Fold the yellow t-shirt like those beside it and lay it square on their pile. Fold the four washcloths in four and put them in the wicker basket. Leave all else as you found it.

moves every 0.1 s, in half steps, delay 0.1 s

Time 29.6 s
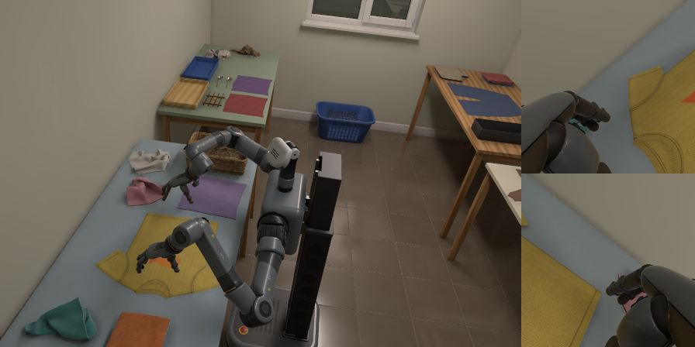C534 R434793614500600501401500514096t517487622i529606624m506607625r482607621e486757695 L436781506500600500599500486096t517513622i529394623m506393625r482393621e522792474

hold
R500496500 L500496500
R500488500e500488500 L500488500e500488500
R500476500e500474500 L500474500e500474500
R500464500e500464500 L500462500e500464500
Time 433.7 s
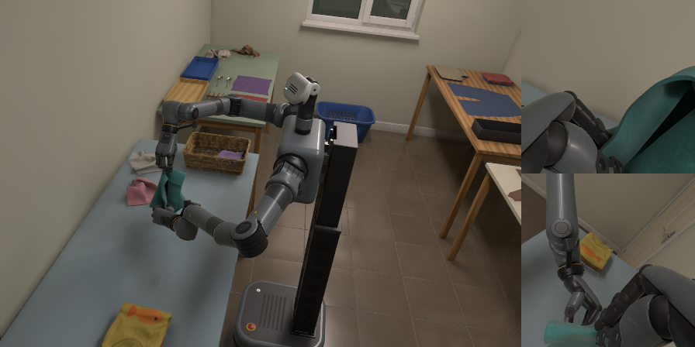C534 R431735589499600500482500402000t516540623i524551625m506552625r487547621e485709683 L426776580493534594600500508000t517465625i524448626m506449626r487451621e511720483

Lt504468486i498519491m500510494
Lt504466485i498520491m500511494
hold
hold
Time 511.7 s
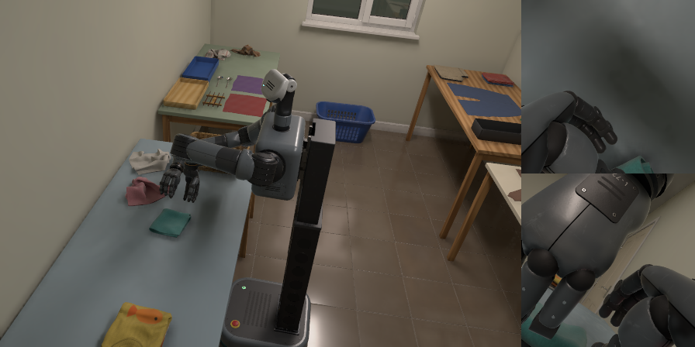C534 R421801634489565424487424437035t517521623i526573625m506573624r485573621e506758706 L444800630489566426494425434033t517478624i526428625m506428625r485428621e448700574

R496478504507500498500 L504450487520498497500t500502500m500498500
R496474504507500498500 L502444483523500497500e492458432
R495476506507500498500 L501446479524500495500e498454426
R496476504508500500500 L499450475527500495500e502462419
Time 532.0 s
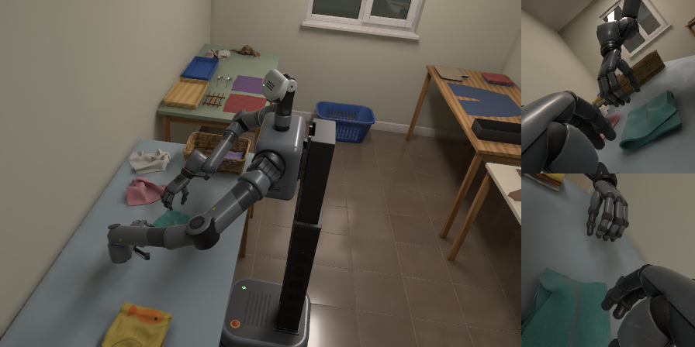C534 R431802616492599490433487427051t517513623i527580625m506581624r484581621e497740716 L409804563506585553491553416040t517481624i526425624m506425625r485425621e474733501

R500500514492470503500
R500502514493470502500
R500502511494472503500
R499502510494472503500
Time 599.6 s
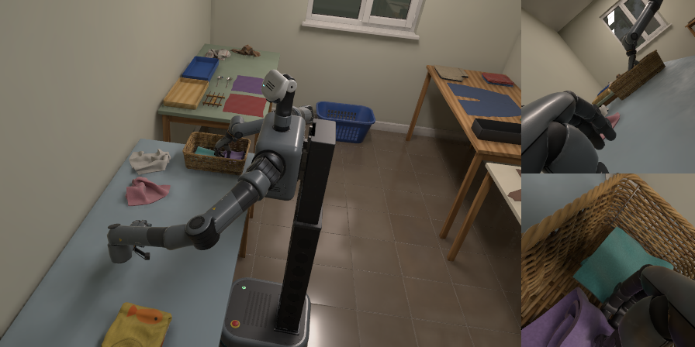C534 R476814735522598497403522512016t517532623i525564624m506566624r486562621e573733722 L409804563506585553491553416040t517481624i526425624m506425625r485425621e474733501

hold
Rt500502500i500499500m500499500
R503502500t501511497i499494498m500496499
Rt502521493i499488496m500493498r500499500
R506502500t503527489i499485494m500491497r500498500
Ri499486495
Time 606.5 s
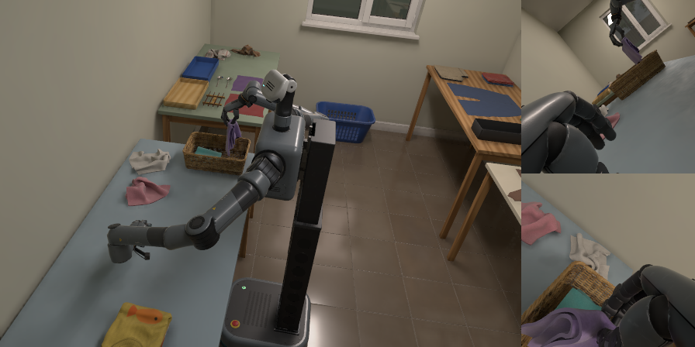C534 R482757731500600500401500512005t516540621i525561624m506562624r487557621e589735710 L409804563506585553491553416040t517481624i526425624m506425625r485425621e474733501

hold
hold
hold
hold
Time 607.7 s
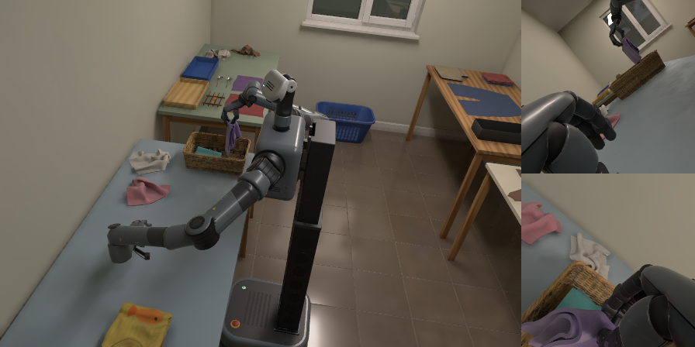C534 R482757731500600500401500512005t516540621i525561624m506562624r487557621e589735710 L409804563506585553491553416040t517481624i526425624m506425625r485425621e474733501

hold
hold
hold
hold
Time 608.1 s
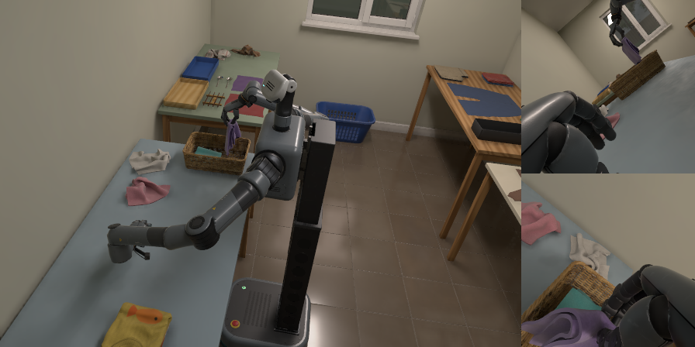C534 R482757731500600500401500512005t516540621i525561624m506562624r487557621e589735710 L409804563506585553491553416040t517481624i526425624m506425625r485425621e474733501

hold
hold
R482494496500496500500 L500498497
R464490494500492500500 L500498494
R453488491500488500500 L498498493e504502498
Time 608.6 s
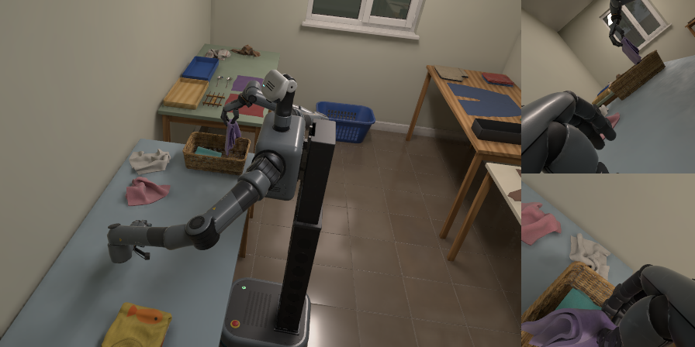C534 R479757731500600500401500510005t516540621i525561624m506562624r487557621e586735713 L409804562506585553491553416040t517481624i526425624m506425625r485425621e474733501

R447488489501486501500 L498498493e507508498
R444486486501486501500 L500496492497500500500e508508497
R443486482500484500500 L500496492e510506495
R441486480500482500500 L498494490e506506497
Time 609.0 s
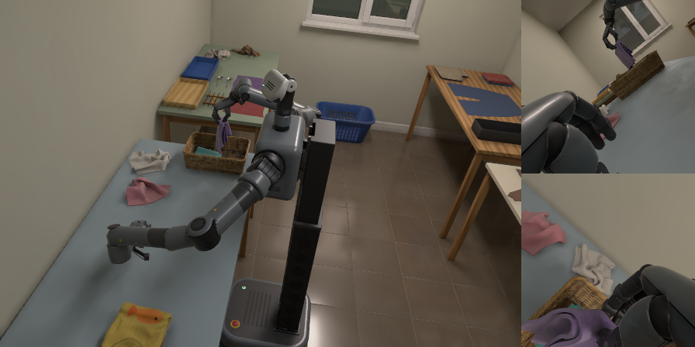C534 R468754728500600500400500500005t517540621i525561624m506562624r487557621e576730721 L409803561506585552491552415040t517481624i526425624m506425625r485425621e475734500

R440488476500482500500 L500496489e506506497
R443490470500480500500 L498494487e506504497
R447492466501478501500 L498494487e504504498
R455494460500478503500 L500494486e506504497
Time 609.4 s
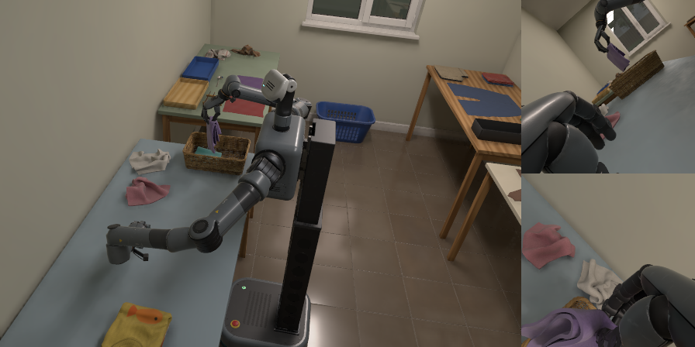C534 R455752723501600500401501485005t517540621i525561624m506561624r487557621e564724729 L408802558506585552491552415040t517481624i526425624m506425625r485425621e477735499

R461496454499476501500 L500494486499500501500e506504497
R465502447499472501500 L500494486497502500500
R467506439500470500500 L498494484
R468510432500468500500 L497494483497500500500
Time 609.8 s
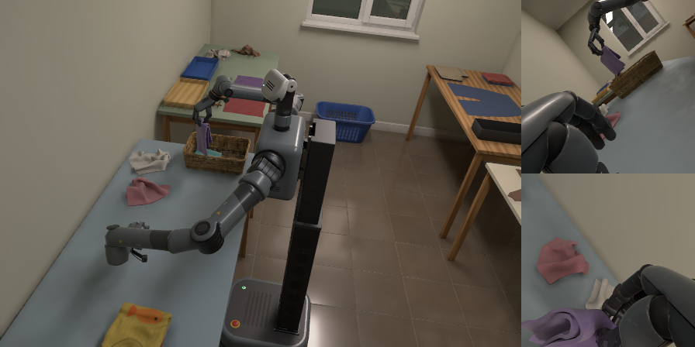C534 R446752712500600500406500466005t518540621i525561624m506561624r487557621e555717732 L408801555506586551490551414040t517481624i526425624m506425625r485425621e477735499

R468512423499466501500 L498492482
R469516416499466501500 L499492480
R471518412499466501500 L499492480
R474522412499466501500 L497492480497500500500
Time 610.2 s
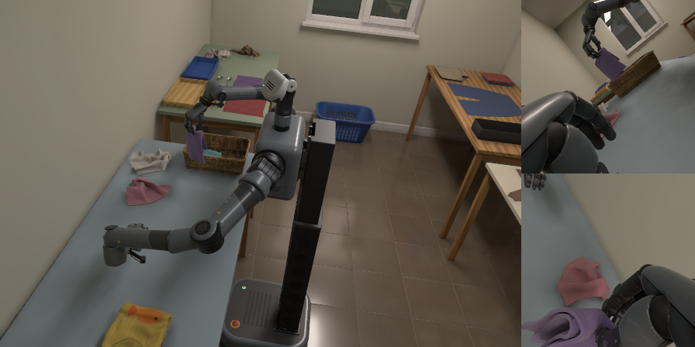C534 R440755695501600501417501444005t518540621i525561624m506561624r487556621e542709734 L408799551506587550491550414040t517481624i526425624m506425625r485425621e478734498

R475524410499466501500 L497494480
R479526406497464500500 L498492482
R483526407497464500500 L499492480497500500500
R488528408499468501500 L498492479
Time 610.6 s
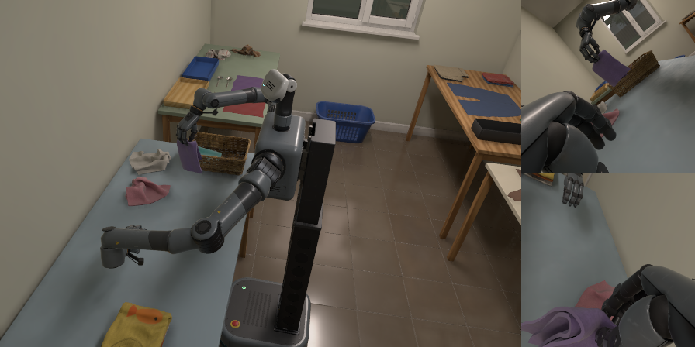C534 R435760675501600501434501425004t518540621i525561624m506561624r487556621e527720733 L407797547506587548491549413040t517481624i526425624m506425625r485425621e478732497

R492532407499470501500 L498492479
R495536407499470501500 L499492477499500501500
R496540408499470501500 L499490477497500500500
R496544411500470500500 L499490480497500500500
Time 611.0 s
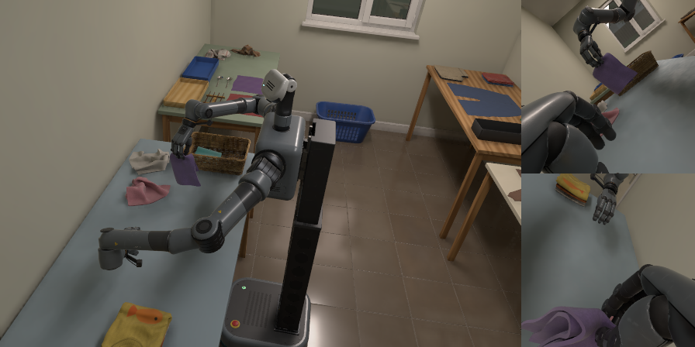C534 R433768655500600500453500412004t519540621i525561624m506561624r487556621e513731727 L407796542505588547490547412040t517481624i526425624m506425625r485425621e479731496

R496546414500470500500 L498492479
R499548417500472500500 L499492477497500500500
R499550419500476500500 L499492477
R499554425506484500500 L498490476497500500500
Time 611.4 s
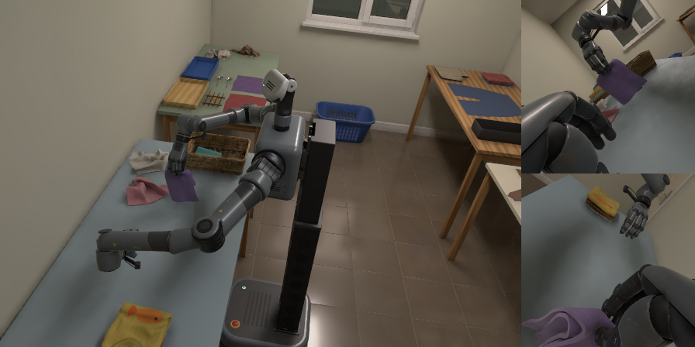C534 R432778637501600501473501404004t519540621i525561624m506560624r487556621e501740718 L407794537505589545491545411040t517481624i526425624m506425625r485425621e479730496

R500558431510492498500 L498490476497500500500
R500562434513494498500 L498490476497500500500
R500564434513494498500 L498492476497500500500e496486499
R497560434513496498500 L498492476497502500500
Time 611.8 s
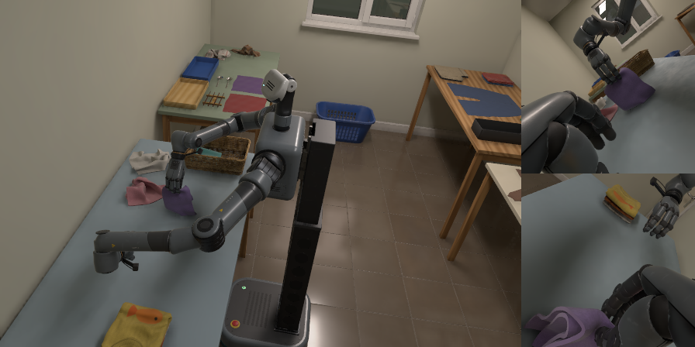C534 R432791622502600509480509402004t519540621i525561624m506560623r487556621e492746707 L406792532505590543491544411040t517481624i526425624m506425625r485425621e479728495

R493554435513498498500 L499494477497502500500
R491550437513498498500 L501494482497500500500
R490548435513500498500 L500494483497500500500
R491544437511500500500 L501496484497500500500
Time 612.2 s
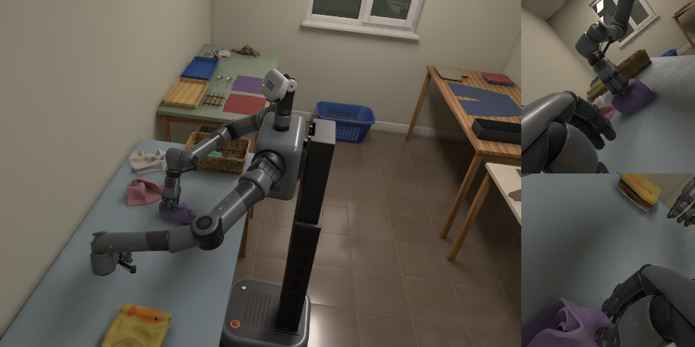C534 R431803608504598519483519403004t519540621i525561624m506560623r487556621e483750692 L406790527505591542490542410040t517481624i526425624m506425625r485425621e478726495

R491536437511500500500 L500496486
R490528438510500498500 L501498487
R491522439508500500500 L500498489
R493516444507500501500 L501500490
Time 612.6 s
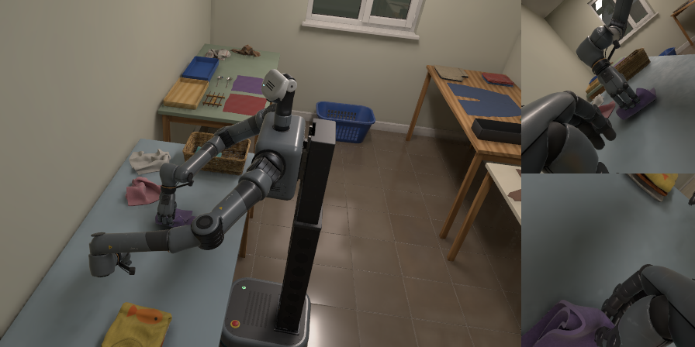C534 R429810594506596527483528405004t519540622i525561624m506560623r487556621e478750677 L406790524505591541490541409040t517481624i526425624m506425625r485425621e478726495

R493512446506500500500 L501498493
R492508451504500498500 L501500493
R493506452506500500500 L501500493
R495504456 L500500494
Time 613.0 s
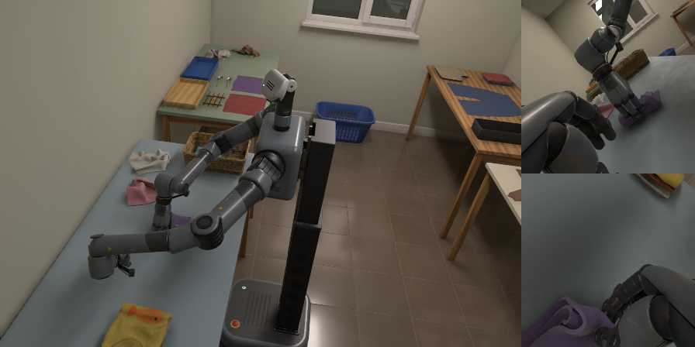C534 R427813583506595532483532407004t519540622i525561624m506559623r487556621e475749664 L406790522505591541490541409040t517481624i526425624m506425625r485425621e478726495

R495502465503500500500
R497502480 L501498499
Rr500499500
hold
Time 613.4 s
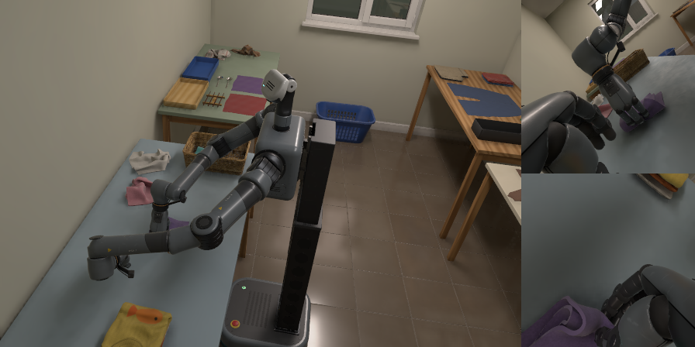C534 R426813577506594534483535408004t519540622i525561624m506559623r487556621e474748658 L406790521505591541490541409040t517481624i526425624m506425625r485425621e478726495

hold
Rt501523490m500494498
Rt500514494i499489496m500498499r500503500
Rt499498500i500500499m500505501r499508500
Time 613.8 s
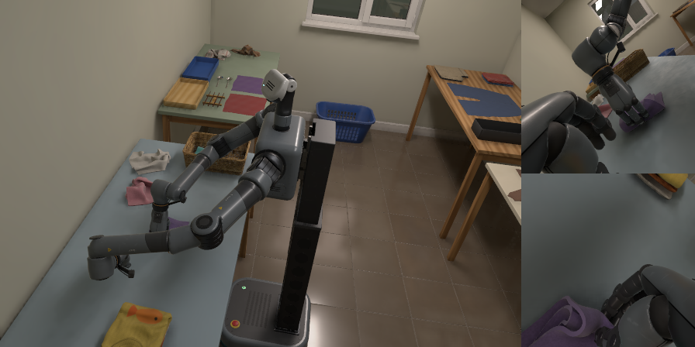C534 R426813577506594534483534408004t519540622i525561624m506560623r487556621e474748658 L406790522505591541490541409040t517481624i526425624m506425625r485425621e478726495

Rt498486501i501507500m500509501r499509499
Rt498485502i501508500m500508501r499508500
Rt498485502i501508501m500506501r499507500
Rt499494500i500503500m500502500
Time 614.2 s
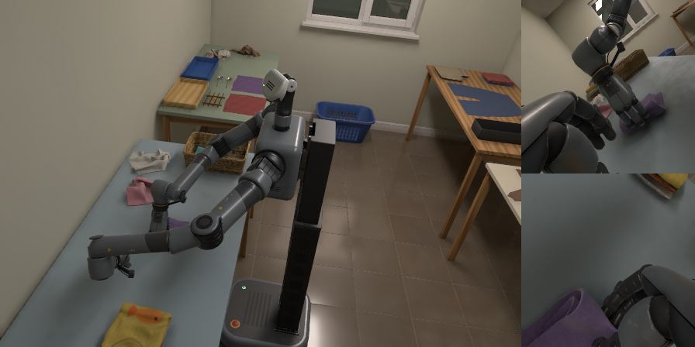C534 R426813577506594534483534408028t517525624i526569624m506569625r486567621e474748658 L406790522505591541490541409040t517481624i526425624m506425625r485425621e478726495

Rt500499500
Ri500499500
Rt500501500
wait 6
R500480497496500502500t500499500i500501500m500501500r500502500 L501500501496504502500t500494500i500504500m500505500r500505500
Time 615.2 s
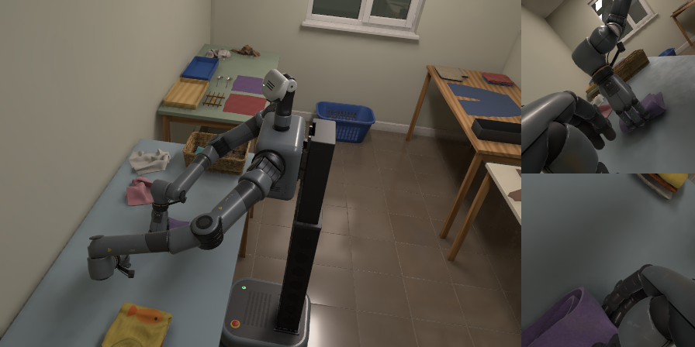C534 R426813577506594534483534408029t517524623i526569625m506569624r485569621e474748658 L406790522505591541490541409040t517481624i526425624m506425625r485425621e478726495

R500458497493500502500 L502500504494508503500
R501448501490502502500i500501500 L503500508494510503500i500504500m500505500r500505500
R503444506487504502500 L506500514493514502500t500497499i500501500m500501499
R509440522485512505500 L509498525490518502500t501493498i500503499m500502499
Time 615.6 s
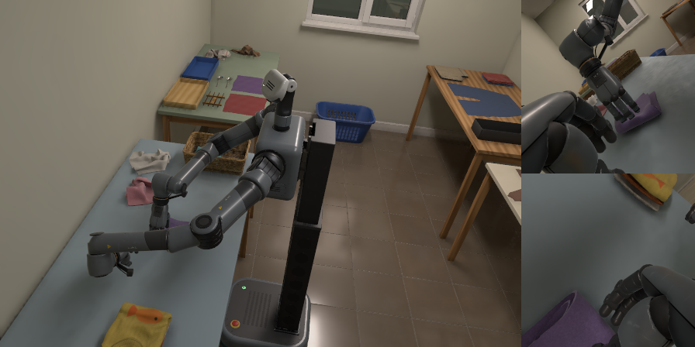C534 R427803577505596527481527406031t516523623i526570625m506570624r485571621e473747664 L407790523506593536483537409029t517475624i526429624m506430624r485430621e477726496

R514438543483518506500e516510584 L514498538486520503500t500499500i500500501m500501500
R522444570480524506500e531516604 L520498552485522505500t500497500i500502500m500502500
R528452587480526506500 L524498564485522505500t500494499i500504500m500502500
R531472593482528505500 L529500571486524506500t500503501i500501500m500499501e501486496
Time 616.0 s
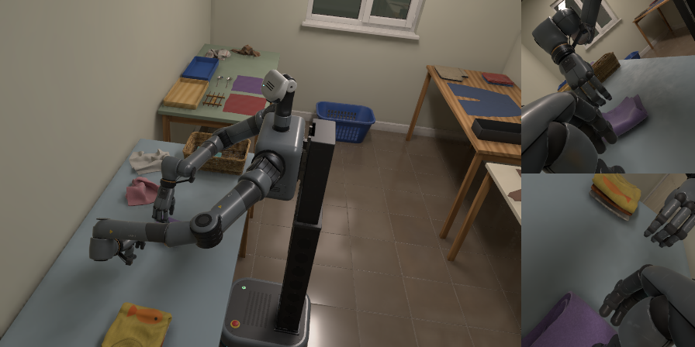C534 R431791589503599512465512407031t516523623i526570625m506570624r485571621e480751684 L411790533509597525467526409022t517470623i525432624m506432624r485431621e478724495

R531490593483530506500 L535502577489526506500t500505501m500499500e499490499
R532500591487530507500 L538506585489528506500e493498504
R532502591487532507500 L542510592489530506500e489502509
R532502588487532507500 L545512595489528506500
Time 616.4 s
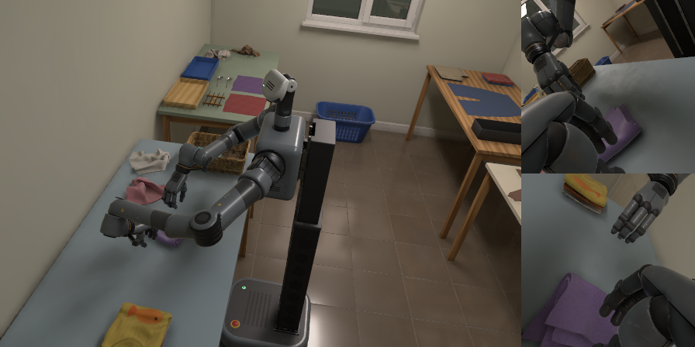C534 R437789609499600500444499417031t516523623i526570625m506570624r485571621e499756704 L419792551508599514448516416027t517475624i525431625m506431624r485431621e476723495

R532504583489530509500 L545514595490528507500
R529506569490526507500 L544514591490524507500
R526510557492522506500 L542516581493520507500
R524516547495518506500 L537518574495518506500
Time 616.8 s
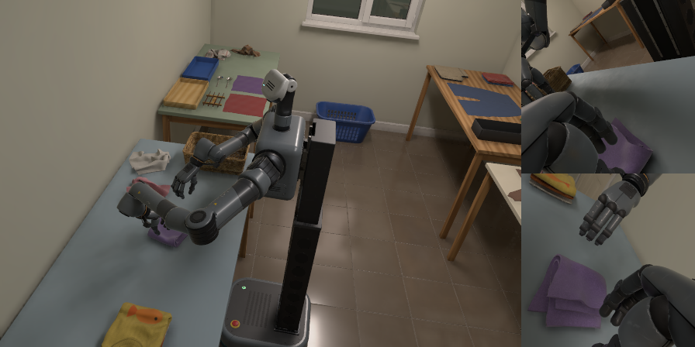C534 R443790624492599492429489430031t516523623i526570625m506570624r485571621e519756715 L428795570505600505433507426027t517475624i525431625m506431624r485431621e472726500

R522522540497514506500 L536522570495516506500e478516526
R519524532499512504500 L533520564495514506500e479512525
R518524528497512503500 L530518556496514504500
R515522522497510503500 L527516547497512503500
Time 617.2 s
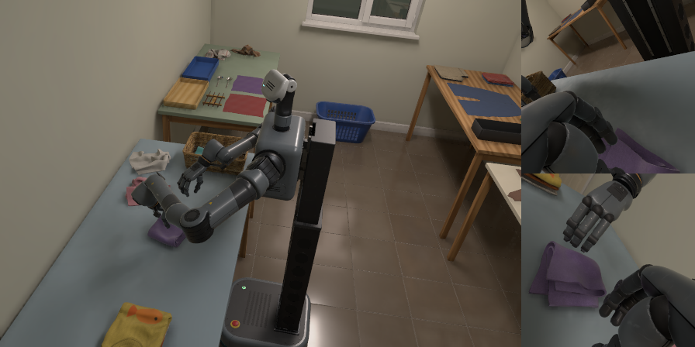C534 R447795631488599490423485438031t516523623i526570625m506570624r485571621e532756717 L435800584502600501425502434027t517475624i525431625m506431624r485431621e468730505

R512518514497508503500 L521514536499508504500
R507512507 L513508521
hold
L500500500500500500500
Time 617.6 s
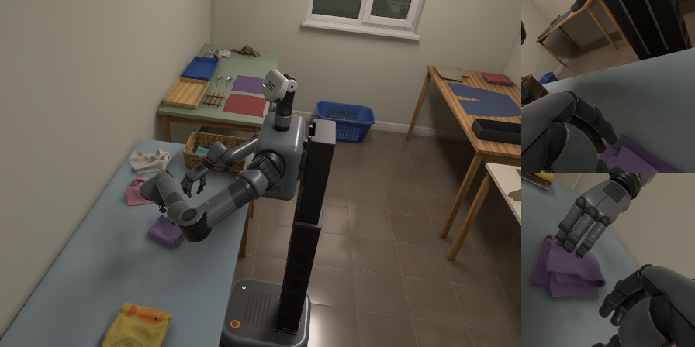C534 R448797633486598489421483441031t516523623i526570625m506570624r485571621e537757717 L438802589500600500422500437027t517475624i525431625m506431624r485431621e467732508

hold
L500502500
L501514501499500501500
L503530503497500503500
L503542503496500504500
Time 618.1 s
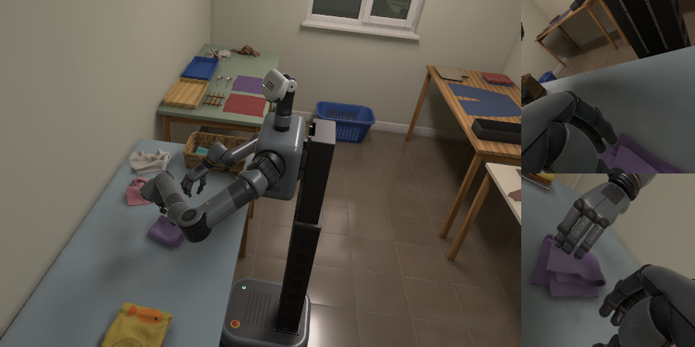C534 R448797633486599490421483441031t516523623i526570625m506570624r485571621e537757717 L438805589499600499422498437027t517475624i525431625m506431624r485431621e466733509

L504548504495500506500
L504546504495500506500
L506538503
L503520500500500503500
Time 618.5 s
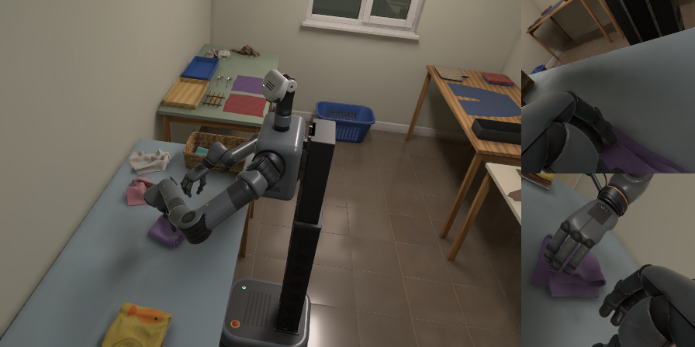C534 R448797633486599490421483441031t516523623i526570625m506570624r485571621e537757717 L438814589496600495422494437027t517475624i525431625m506431624r485431621e467737511

hold
L500500500m500499501
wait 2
L500504500
L501506501
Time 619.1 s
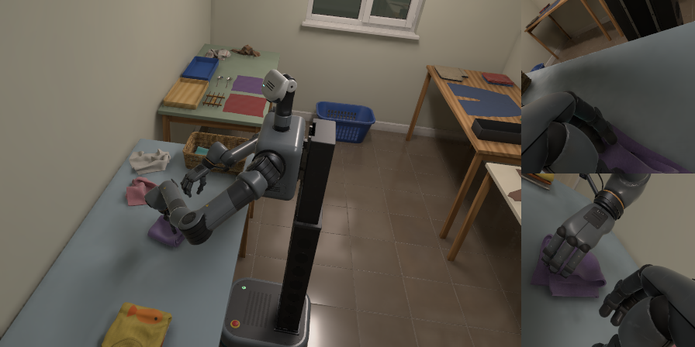C534 R448797633486599490421483441031t516523623i526570625m506570624r485571621e537757717 L438815589495600496422493438027t517475624i525431625m506431625r485431621e467738511

L501506501
hold
L500504500
Lm500498500
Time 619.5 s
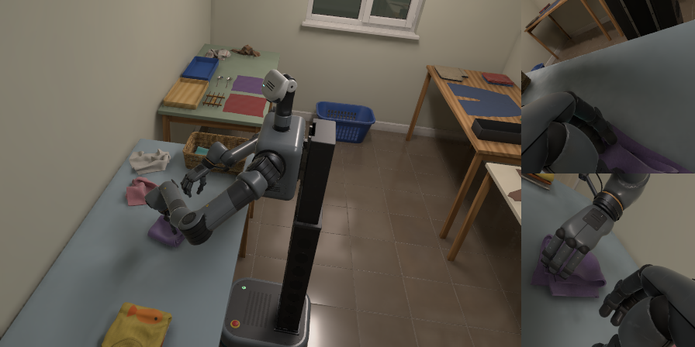C534 R448797633486599490421483441031t516523623i526570625m506570624r485571621e537757717 L439816590495600496422493438027t517475624i525431625m506432624r485431621e467738511

hold
Lt500501500
L500504500m500498501
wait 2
Lm500497501
Lt499500500
hold
L500502500t500497500i500503500m500501501r500503500
L501502501t500495500i499505500m500504501r500505500
L503504503t500495500i499505500
L504504504t500495500i499506500m500505500r500505500
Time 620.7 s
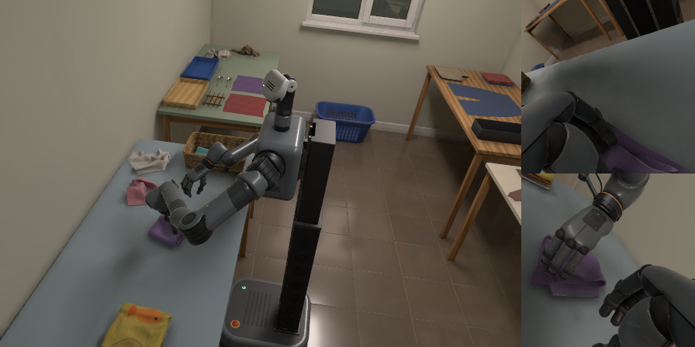C534 R448797633486599490421483441031t516523623i526570625m506570624r485571621e537757717 L439816590495600496422493438023t517474624i525435625m506434625r486434621e467738511

L504504504t500494500i499506500m500505500r500505500
L506504503t500494500i499506500m500505500r500505500
L506504503t500493499i499506499m500505500r500505500
L506504503t500492499i499506500m500505500r500505500
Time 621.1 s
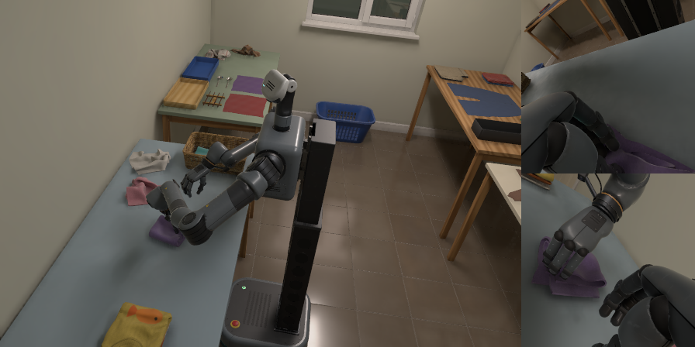C534 R448797633486599490421483441031t516523623i526570625m506570624r485571621e537757717 L440816591494600496422493438013t517471625i524442625m506440624r486440621e467739511

L506504503t500492499i499506500m500505500r500505500
L506504503t500497499i499506500m500505500r500505500
L506504503i499507499m500505500r500505500
Lm500505500r500505500
